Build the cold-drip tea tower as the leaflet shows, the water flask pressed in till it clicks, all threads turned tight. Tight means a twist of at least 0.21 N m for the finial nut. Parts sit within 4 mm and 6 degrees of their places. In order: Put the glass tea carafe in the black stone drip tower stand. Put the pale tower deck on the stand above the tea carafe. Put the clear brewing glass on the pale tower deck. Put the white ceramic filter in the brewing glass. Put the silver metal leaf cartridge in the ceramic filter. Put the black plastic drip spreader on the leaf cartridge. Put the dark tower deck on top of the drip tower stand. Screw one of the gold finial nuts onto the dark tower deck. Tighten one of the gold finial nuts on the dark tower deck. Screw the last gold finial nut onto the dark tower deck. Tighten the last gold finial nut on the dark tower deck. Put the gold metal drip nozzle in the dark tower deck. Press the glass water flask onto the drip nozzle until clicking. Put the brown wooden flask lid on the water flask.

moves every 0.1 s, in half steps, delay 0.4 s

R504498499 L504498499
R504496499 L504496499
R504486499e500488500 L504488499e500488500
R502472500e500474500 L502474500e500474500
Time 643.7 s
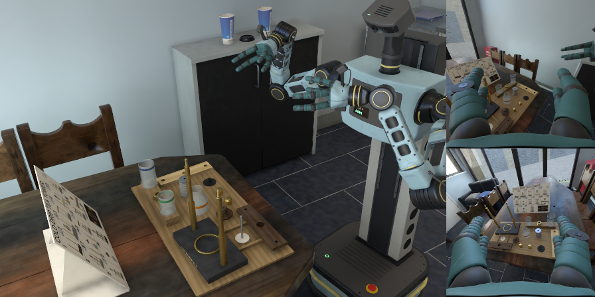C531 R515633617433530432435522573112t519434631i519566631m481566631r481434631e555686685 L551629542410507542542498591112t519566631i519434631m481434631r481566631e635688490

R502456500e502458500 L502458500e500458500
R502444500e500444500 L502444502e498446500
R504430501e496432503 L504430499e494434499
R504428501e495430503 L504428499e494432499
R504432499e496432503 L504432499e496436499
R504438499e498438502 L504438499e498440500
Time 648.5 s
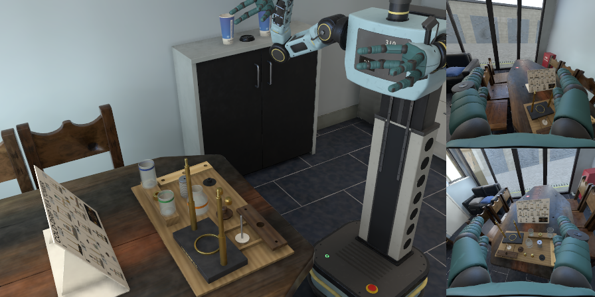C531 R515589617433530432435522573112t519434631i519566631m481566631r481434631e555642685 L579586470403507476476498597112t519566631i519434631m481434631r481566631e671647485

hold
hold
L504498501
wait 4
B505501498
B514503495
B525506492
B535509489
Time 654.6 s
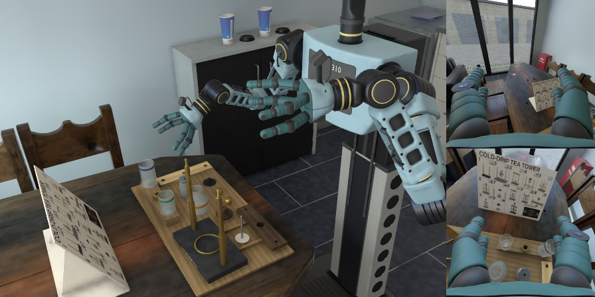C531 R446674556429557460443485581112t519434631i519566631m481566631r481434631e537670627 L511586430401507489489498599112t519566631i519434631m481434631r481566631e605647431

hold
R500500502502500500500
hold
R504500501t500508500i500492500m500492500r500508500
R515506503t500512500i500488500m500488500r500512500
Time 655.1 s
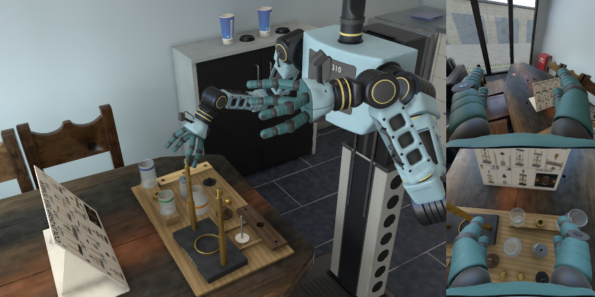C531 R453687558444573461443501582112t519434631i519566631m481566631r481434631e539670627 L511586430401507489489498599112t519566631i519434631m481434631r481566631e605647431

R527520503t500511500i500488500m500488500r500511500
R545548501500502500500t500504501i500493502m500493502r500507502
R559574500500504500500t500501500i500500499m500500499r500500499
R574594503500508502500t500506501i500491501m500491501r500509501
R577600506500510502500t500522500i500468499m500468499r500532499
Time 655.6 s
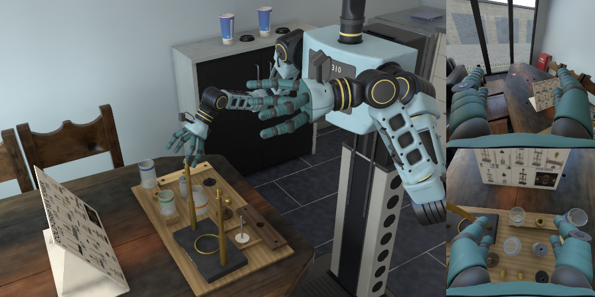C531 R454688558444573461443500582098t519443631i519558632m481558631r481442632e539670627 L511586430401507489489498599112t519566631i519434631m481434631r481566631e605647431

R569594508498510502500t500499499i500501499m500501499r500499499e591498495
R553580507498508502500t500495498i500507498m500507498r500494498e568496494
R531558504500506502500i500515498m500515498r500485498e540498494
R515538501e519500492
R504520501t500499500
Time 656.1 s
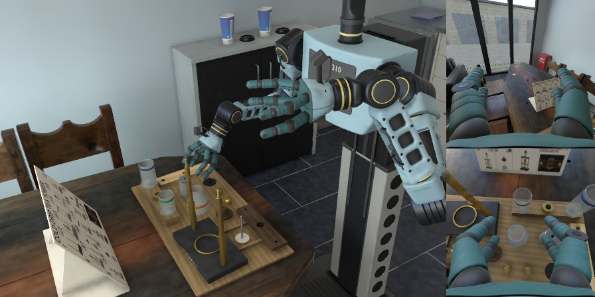C531 R465703558442573464447500585065t519458633i519539633m481539633r481461633e554671627 L511586430401507490489498599112t519566631i519434631m481434631r481566631e605647431

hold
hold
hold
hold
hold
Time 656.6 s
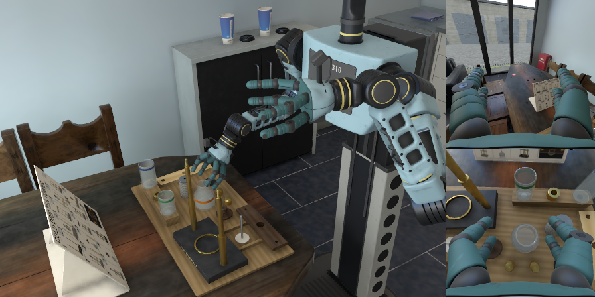C531 R470713559440572466450499586087t519448631i519551631m481552631r481448631e563671626 L511586430401507489489498599112t519566631i519434631m481434631r481566631e605647431

hold
R500498502
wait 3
R511498512498500500500
R522500526
R538500545
R547504558498500500500
R539514549
R521530532
R498562509
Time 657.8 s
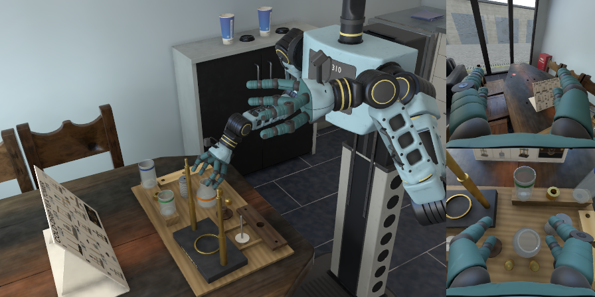C531 R471713560440572465449499586088t519448631i519552631m481552631r481448631e564670627 L511586430401507490489498599112t519566631i519434631m481434631r481566631e605647431

R480590494
R472604485e464534467
R472600483
R479578488
R486552493
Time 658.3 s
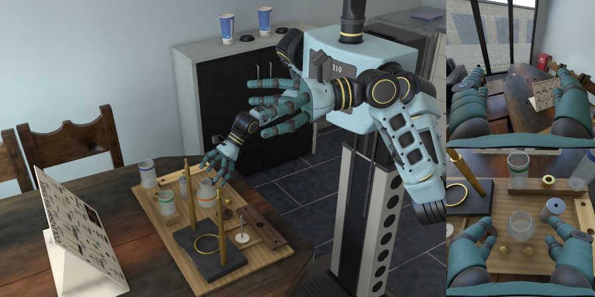C531 R477717568440572465449500586088t519448631i519552631m481552631r481448631e571665632 L511586430401507490489498599112t519566631i519434631m481434631r481566631e605647431

hold
R498512498
hold
Rt500507500i500493500m500493500r500506500
Rt500513500i500487500m500487500r500513500
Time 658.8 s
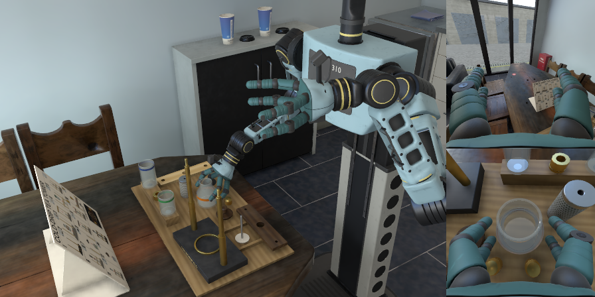C531 R472735565440572465450500586088t519448631i519552631m481552631r481448631e565670626 L511586430401507489489498599112t519566631i519434631m481434631r481566631e605647431

Rt500513500m500487500
Rt500502500i500497500m500497500r500503500
Rt500504500i500493500m500493500r500507500
Rt500509499i500486499m500486499r500514499
Rt500512499i500482499m500482499r500518499
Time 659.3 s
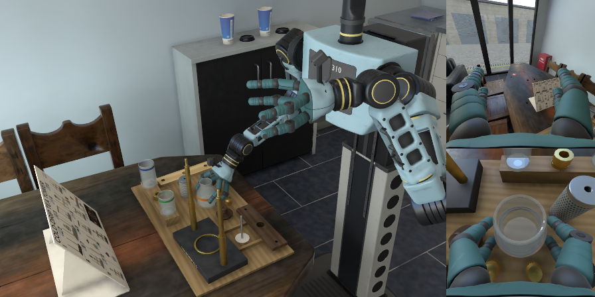C531 R472736565440572465449500586077t519454631i519547631m481547631r481453631e564671625 L511586430401507489489498599112t519566631i519434631m481434631r481566631e605647431

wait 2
R502484502
R504468497
R510446481500496500500
R518432459500492500500
R532428428498486500500
R538434400498482500500e499512476
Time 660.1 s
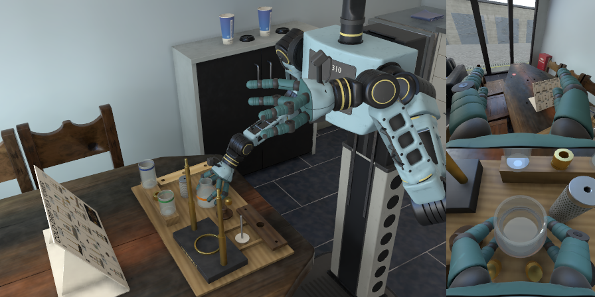C531 R472735565440572465450500586065t519459631i519541631m481541631r481459631e564671626 L511586430401507489489498599112t519566631i519434631m481434631r481566631e605647431

R542442379498478500500
R538450367500476500500
R531458363498474500500
R522464359498474500500
R507474358498476500500e446532417
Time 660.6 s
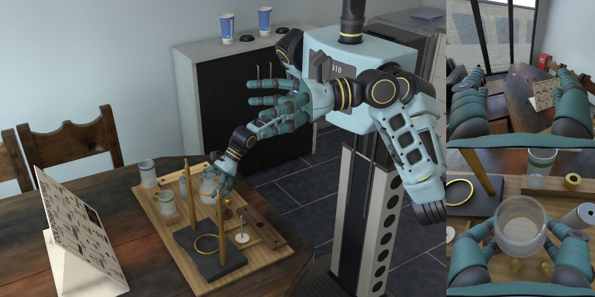C531 R477723553443572461443500582065t519459631i519541631m481541631r481459631e566671625 L511586430401507489489498599112t519566631i519434631m481434631r481566631e605647431

R492484357498478500500e434528410
R475498360498480500500
R463510371498482500500
R462530398498486500500
R471546428500490500500
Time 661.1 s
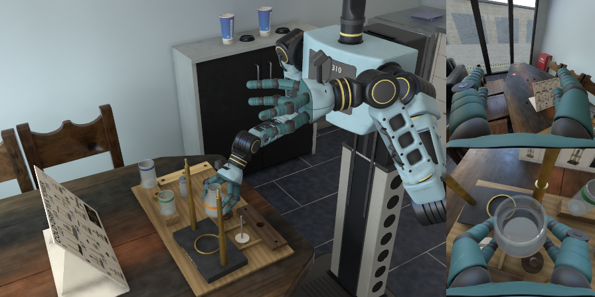C531 R481716526450572452431500572065t519459631i519541631m481541631r481459631e561677612 L511586430401507489489498599112t519566631i519434631m481434631r481566631e605647431

R484546461
R493538485
R498522498498498500500
hold
hold
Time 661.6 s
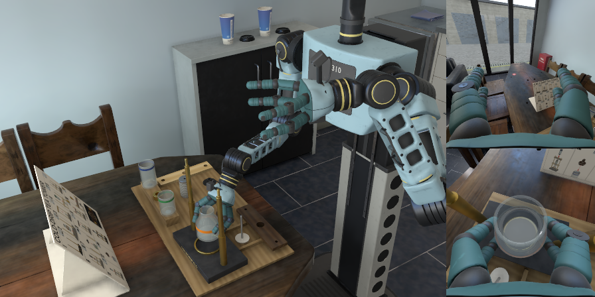C531 R475721503455572447424500565065t519459631i519541631m481541631r481459631e548680594 L511586430401507489489497599112t519566631i519434631m481434631r481566631e605647431

hold
R500500502
hold
hold
R501498504504500499500
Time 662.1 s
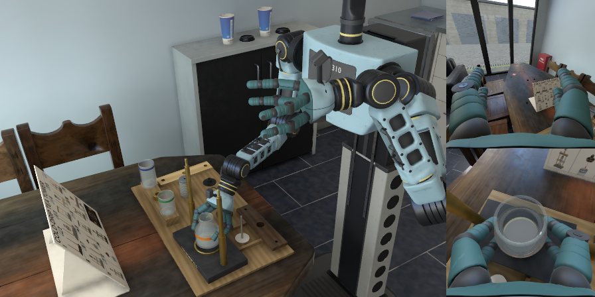C531 R474725502455571446423500564065t519459631i519541631m481541631r481459631e546680592 L511586430401507489489498599112t519566631i519434631m481434631r481566631e605647431

R499500506504500497500
R499504504
R501508504
R501510504
R501512504
R500512502
R500514502
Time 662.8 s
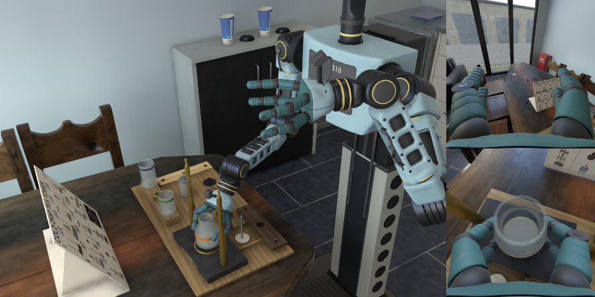C531 R474726502456573447423500564065t519459631i519541631m481541631r481459631e545679592 L511586430401507489489498599112t519566631i519434631m481434631r481566631e605647431

R502514502
R503512504
R503512504
hold
R500506502
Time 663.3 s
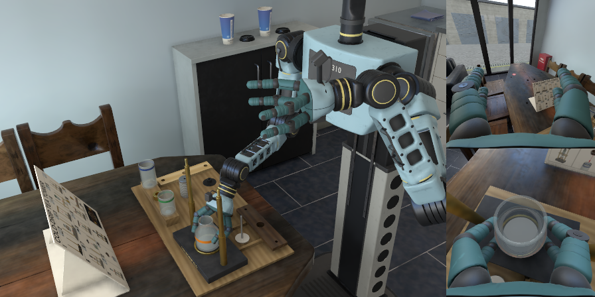C531 R474728502456573447423500564065t519459631i519541631m481541631r481459631e545679592 L511586430401507489489498599112t519566631i519434631m481434631r481566631e605647431

R500502502
hold
hold
R500498502
hold
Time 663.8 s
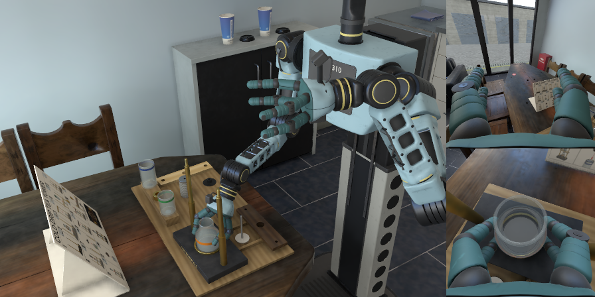C531 R474730502456573447423500564065t519459631i519541631m481541631r481459631e545679591 L511586430401507489489498599112t519566631i519434631m481434631r481566631e605647431

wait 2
R500500502t500509500i500486499m500486499r500514499
Rt500504500i500494500m500494500r500506500
Rt500499500i500501500m500501500r500499500
Rt500497500i500503500m500503500r500497500
Rt500495500i500505500m500505500r500495500
Rt500489500i500511500m500511500r500489500
Rt500491500i500509500m500509500r500491500
Ri500506500m500506500r500494500
Rt500499500
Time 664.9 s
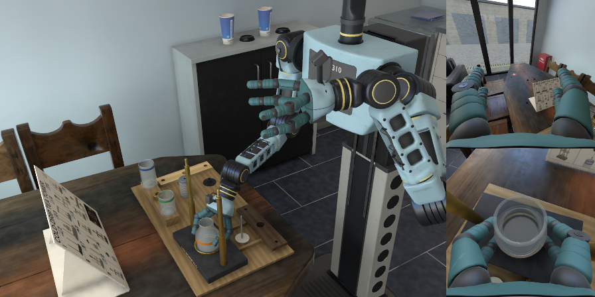C531 R474730502456573447423500564070t519457631i519543631m481543631r481457631e545679591 L511586430401507489489498599112t519566631i519434631m481434631r481566631e605647431

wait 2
R506490509
R514478519
R528456537
R540434553502502500500t500506500i500496500m500496500r500504500
R544418573504504497500
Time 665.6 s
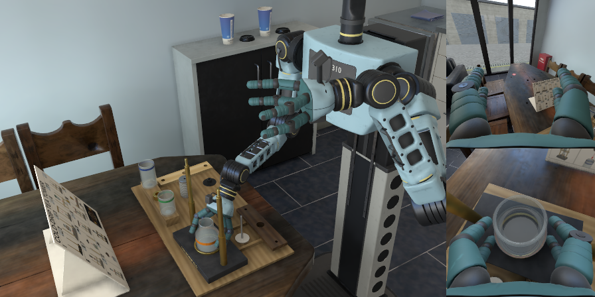C531 R474730502456573447423500564088t519448631i519552631m481552631r481448631e545679591 L511586430401507489489498599112t519566631i519434631m481434631r481566631e605647431

R539410590509506494500t500506500i500496500m500496500r500504500
R520416606514510487500t500504500i500496500m500496500r500504500e517492562
R498430619521512481500i500496500m500496500r500504500
R475450626526516476500i500499500m500499500r500501500
R458466629529518472500t500505500i500494500m500494500r500506500
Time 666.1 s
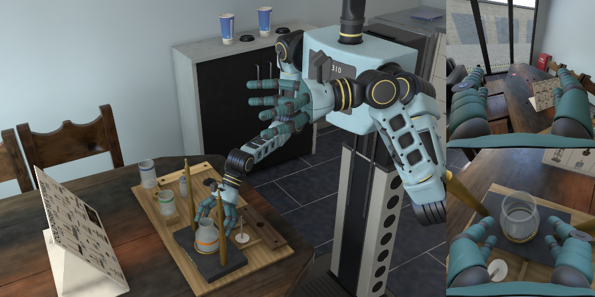C531 R479722509456573448424500565082t519452631i519550631m481550631r481450631e551680598 L511586430401507490489498599112t519566631i519434631m481434631r481566631e605647431

R450484631529520472500t500501500i500498500m500498500r500502500
R446496634527520472500t500504500i500493500m500493500r500507500
R449508635523518475500t500498500i500500499m500500499r500500499
R449516637521516475500i500501500m500501500r500499500e458488533
R449522637519516476500e459486537
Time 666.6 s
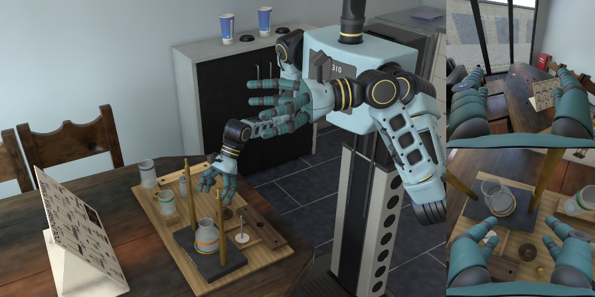C531 R479709532461584461429500571073t519457631i519546631m481546631r481454631e551678608 L511586430401507490489498599112t519566631i519434631m481434631r481566631e605647431

R451524637518514478500
R453528637518514478500
R453530635516512480500
R455532634514512481500
R456534634514512481500
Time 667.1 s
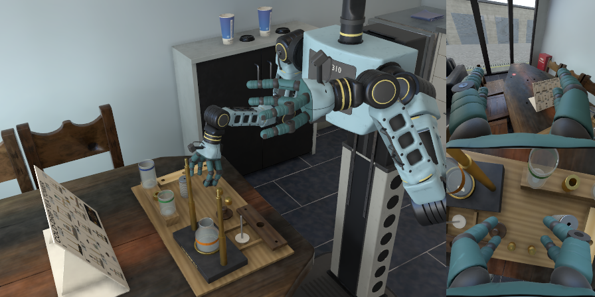C531 R469711558474594479438500578071t519457631i519544631m481544631r481456631e544676614 L511586430401507490489498599112t519566631i519434631m481434631r481566631e605647431

R457534636512512481500
R458536633512512481500
R460544629513512483500
R463552618511510485500
R473564594510508488500
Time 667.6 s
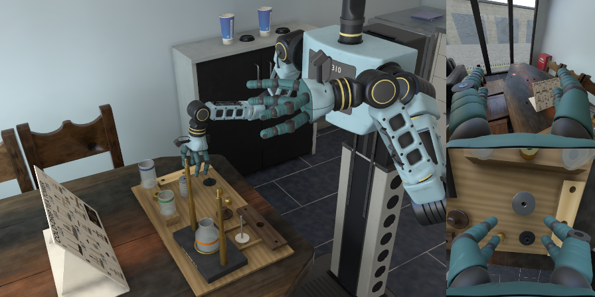C531 R460717585487599491445500583072t519456631i519544631m481544631r481456631e537673620 L511586430401507490489498599112t519566631i519434631m481434631r481566631e605647431

R483570565
R491562535
R497544517
R501524506
R502510502
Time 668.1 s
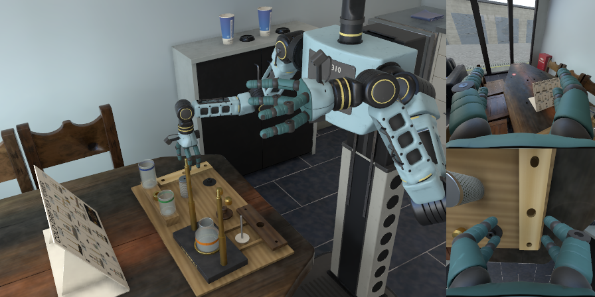C531 R452727609499600498451501587072t519456631i519544631m481544631r481456631e528669623 L511586430401507490489498599112t519566631i519434631m481434631r481566631e605647431

R502504500
hold
hold
hold
hold
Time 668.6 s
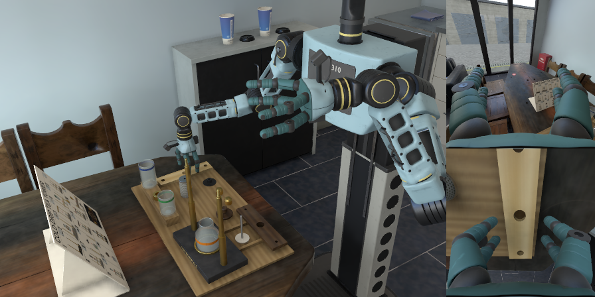C531 R451735614500600500452500588072t519456631i519544631m481544631r481456631e526668622 L511586430401507489489498599112t519566631i519434631m481434631r481566631e605647431

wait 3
R502512500
R502524498
R502530498
R502528498500500500500
hold
R502510500
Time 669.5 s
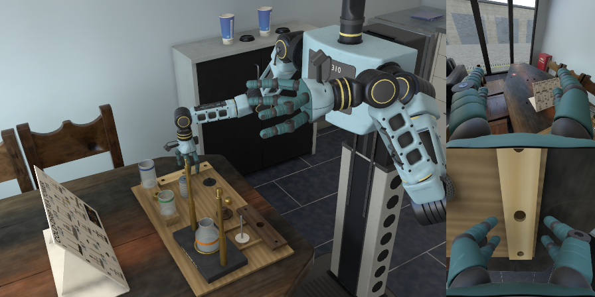C531 R451736613500600500452500588072t519456631i519544631m481544631r481456631e526669622 L511586430401507489489498599112t519566631i519434631m481434631r481566631e605647431

hold
Rt500506500i500494500m500495500r500506500
Rt500512500i500488500m500489500r500512500
Rt500512500m500489500
Rt500505500i500495500m500490500r500505500
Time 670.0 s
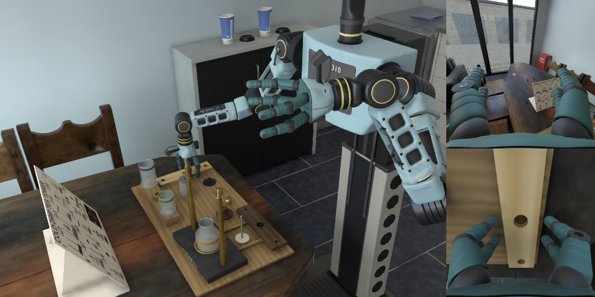C531 R451741613500600500452500588072t519456631i519544631m481544631r481456631e525669620 L511586430401507489489498599112t519566631i519434631m481434631r481566631e605647431

Rt500499500i500500499m500495500r500505500
Rt500506499i500491499m500492499r500509499
Rt500517496i500475494m500476494r500525494
Rt500527492i500461487m500462487r500538486
Rt500528491i500459484m500459484r500540484
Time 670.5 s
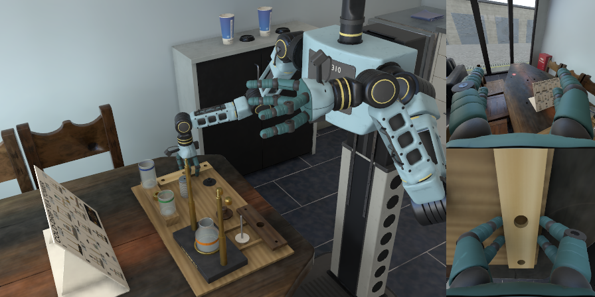C531 R451741613500600500452500588054t519466631i519536631m481536631r481465631e525669620 L511586430401507489489498599112t519566631i519434631m481434631r481566631e605647431

Ri500459484
Rt500526492
Rr500538485
Ri500460485m500460485
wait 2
R502484502
R504466499500498500500
R509440494500490500500t500525493m500461485r500537486
R518422486500478500500e515490532
R526414476500466500500
R532414469500456500500
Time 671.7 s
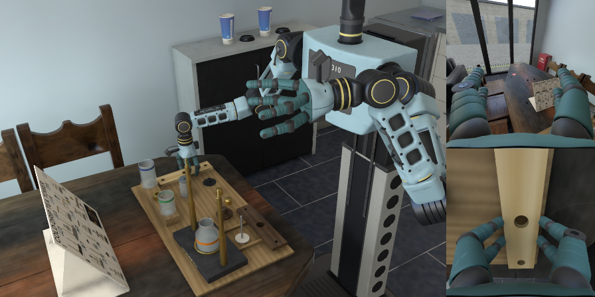C531 R451740613500600500452500588049t519469630i519534631m481534631r481468631e525669620 L511586430401507489489498599112t519566631i519434631m481434631r481566631e605647431

R535418460500450498500
R536420456500448498500
R535420452500448498500
R536418448500448498500
R535418442500448498500
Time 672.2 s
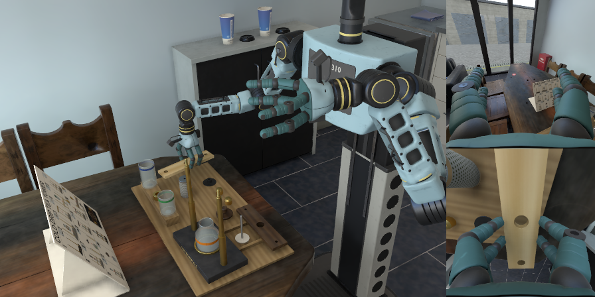C531 R454726610499600501437499577049t519468630i519534631m481534631r481468631e529668626 L511586430401507489489498599112t519566631i519434631m481434631r481566631e605647431

R534416436500448498500e478476521
R530416428500448498500e460458533
R531416422500448498500e443440541
R531416414498448498500e428428538
R530414408498448498500e419424523
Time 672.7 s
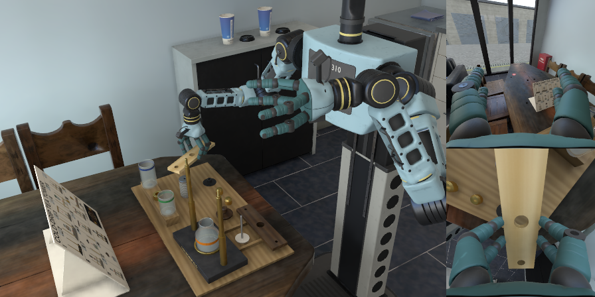C531 R461710599499600501414499551049t519468630i519534631m481534631r481468631e530665631 L511586430401507489489498599112t519566631i519434631m481434631r481566631e605647431

R528414400498448498500e413428502
R527412392498448498500e408438478
R525414384498450498500e407450454
R522416379498452498500e406456434
R517420374498456498500e409460415
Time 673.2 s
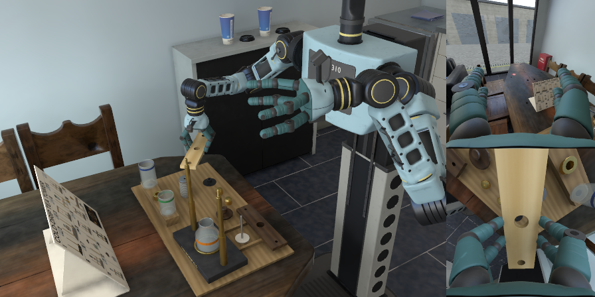C531 R466693583499600501402499518049t519468630i519534631m481534631r481468631e520655637 L511586430401507489489498599112t519566631i519434631m481434631r481566631e605647431

R513422368498458498500e412456402
R511426365498460498500e416450393
R508428363498462500500e423440387
R508432361498466500500e431430384
R505436360498468500500e442422377
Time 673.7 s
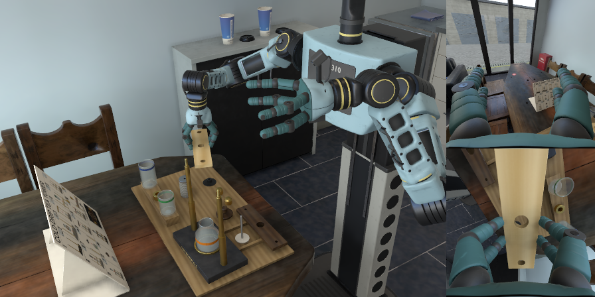C531 R470678560499600501401499486049t519468630i519534631m481534631r481468631e502645629 L511586430401507489489498599112t519566631i519434631m481434631r481566631e605647431

R503438358498470500500e452410379
R499442359498472500500e466404376
R498452365498476500500e481414381
R497468378498480502500e497440386
R498498404496486503500e504468413
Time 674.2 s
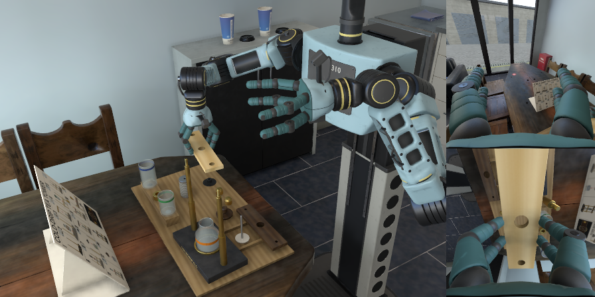C531 R472665533500600501407500462049t519468630i519534631m481534631r481468631e487634607 L511586430401507489489498599112t519566631i519434631m481434631r481566631e605647431

R498526433496490503500e508494441
R499538464e508512468
R499534484e505514485
R499520496
hold
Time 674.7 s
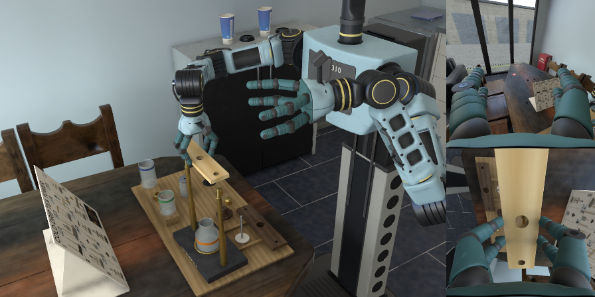C531 R472659509500600501414501449049t519468630i519534631m481534631r481468631e484620584 L511586430401507489489497599112t519566631i519434631m481434631r481566631e605647431

hold
hold
hold
hold
hold
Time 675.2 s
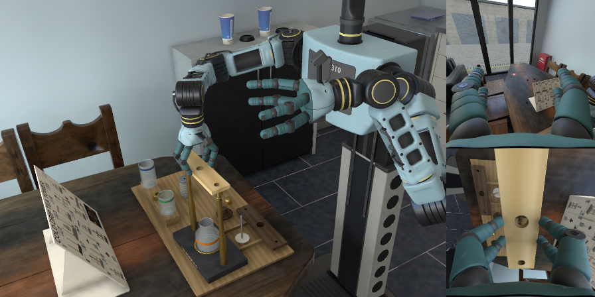C531 R471665505500600500415500448049t519468630i519534631m481534631r481468631e485621580 L511586430401507489489498599112t519566631i519434631m481434631r481566631e605647431

R501498504
R501498506
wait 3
R503500505
R503502505498498500500
R505508505
R503514505
R503524504
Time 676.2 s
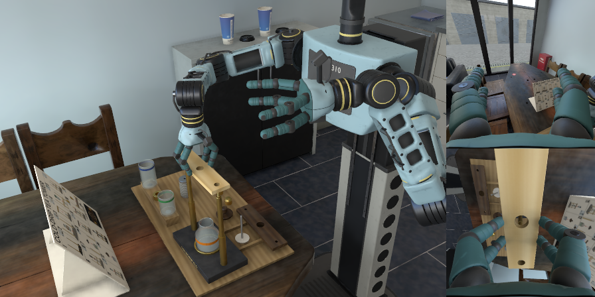C531 R471665506499600500415500448049t519468630i519534631m481534631r481468631e485621581 L511586430401507489489498599112t519566631i519434631m481434631r481566631e605647431

R501528504
R501528504
R501522504
hold
hold
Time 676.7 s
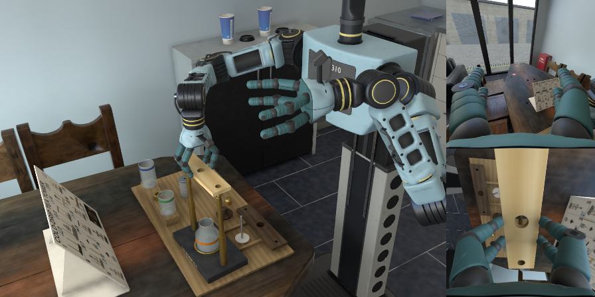C531 R472667506499600499415499447049t519468630i519534631m481534631r481468631e485623581 L511586430401507489489498599112t519566631i519434631m481434631r481566631e605647431

R502500502
hold
hold
hold
R500502502
R500506502
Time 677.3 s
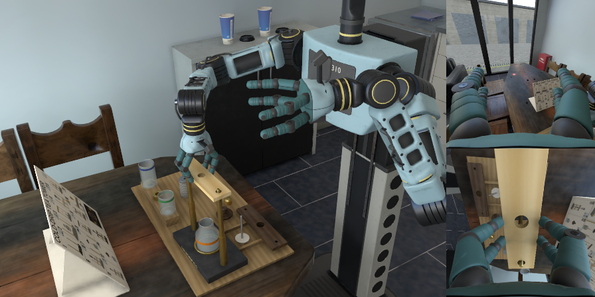C531 R472671506499600499415499447049t519468630i519534631m481534631r481468631e485624582 L511586430401507489489498599112t519566631i519434631m481434631r481566631e605647431

R500512502
R503518504
R503534504
R503552504
R501568504
R502578502
R503584504
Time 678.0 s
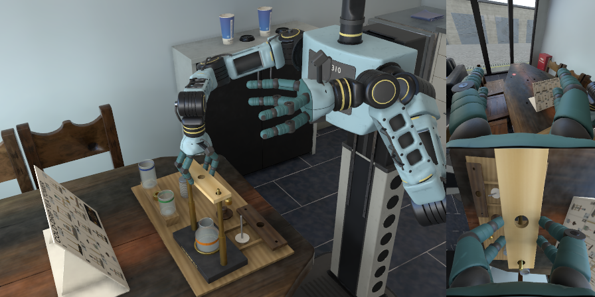C531 R472673506499600499415499447049t519468630i519534631m481534631r481468631e485625582 L511586430401507489489498599112t519566631i519434631m481434631r481566631e605647431

R503586504
R501586504e511530496
R501586504e511528494
R502580502
R502574502
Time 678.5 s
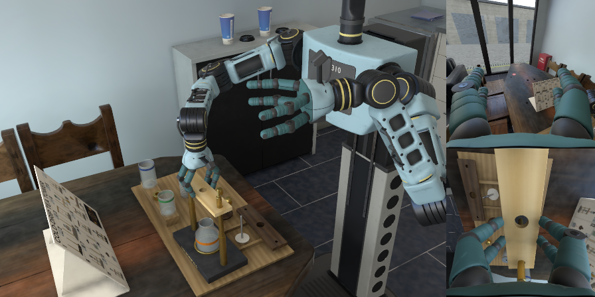C531 R472686506500600500415499447049t519468630i519534631m481534631r481468631e486631582 L511586430401507489489498599112t519566631i519434631m481434631r481566631e605647431

R500556502
R503538504
R501520504
hold
hold
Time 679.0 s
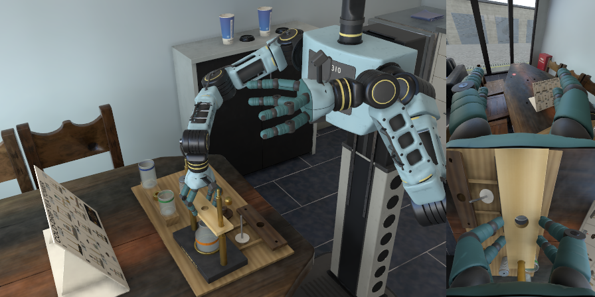C531 R472702506499600500415499447049t519468630i519534631m481534631r481468631e489637581 L511586430401507489489498599112t519566631i519434631m481434631r481566631e605647431

hold
Rt500513498i500479495m500479495r500520495
Rt500499500i500499500m500499500r500499500
Rt500498500i500502500m500502500r500498500
Rt500496500i500504500m500504500r500496500
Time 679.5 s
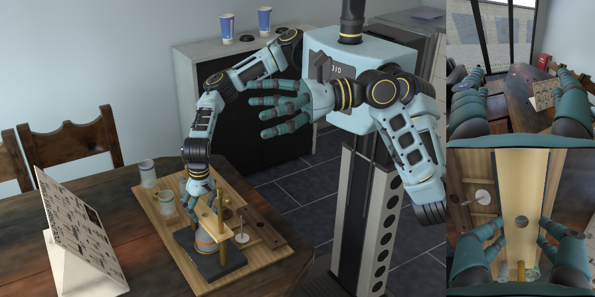C531 R472707506499600499415499447051t519468630i519535631m481534631r481467631e490639580 L511586430401507489489498599112t519566631i519434631m481434631r481566631e605647431

Rt500491500i500508500m500508500r500491500
Rt500491501i500508500m500508500r500491500
Rt500494501i500504500m500505500r500494500
Rm500501500r500498500
Ri500499500
Rt500501500
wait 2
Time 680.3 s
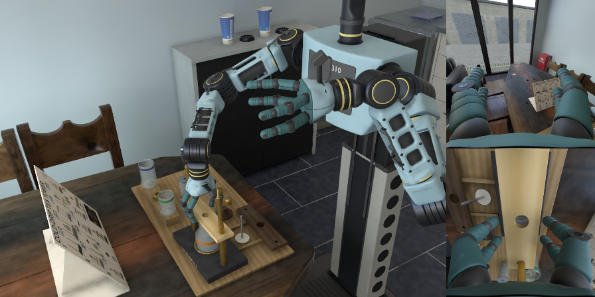C531 R472708506499600499415499447068t519458631i519542631m481543631r481458631e490639580 L511586430401507489489498599112t519566631i519434631m481434631r481566631e605647431

R502484502
R500466502500502500500
R499432506
R495404515498506498500t500499500i500501500m500501500r500499500
R485382536495512497500
R475376556491518496500e476452568
R462386582486528493500
R451406598480538490500
R443440610471556488500
